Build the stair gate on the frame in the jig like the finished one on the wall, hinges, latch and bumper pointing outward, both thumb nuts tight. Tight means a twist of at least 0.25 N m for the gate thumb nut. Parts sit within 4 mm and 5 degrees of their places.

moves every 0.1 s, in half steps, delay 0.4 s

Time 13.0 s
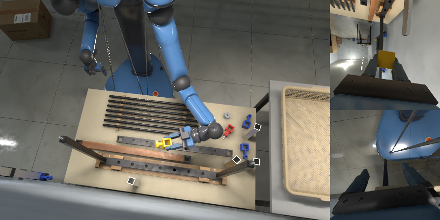C570 R384847438501600507600500493094e390776513 L490766302405527486510484402039e516773379

L431398488497516498500
L431400492497514498500
L431400495498512496500
L430400496497510493500
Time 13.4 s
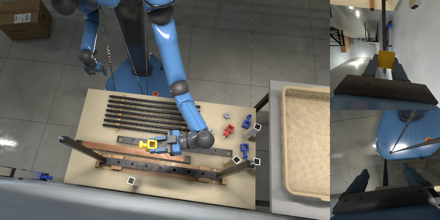C570 R384847438501600507600500493094e390776513 L475744297404527498496480402039e511761366

L428402500497510493500
L426406503500508493500
L423408504501504491500
L419412506502502489500
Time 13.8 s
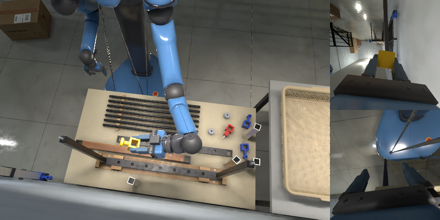C570 R384847438501600507600500493094e390776513 L459721295405530508485478404039e503746355

L413416507504500486500
L406428507507496483500
L397440506509492482500
L395466502513490480500
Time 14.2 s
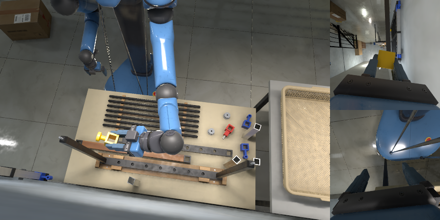C570 R384847438501600507600500493094e390776513 L442700296408536513478479405039e493728348

L399488500515488478500
L422506498512488482500
L451516498509492487500
L478512497504496493500
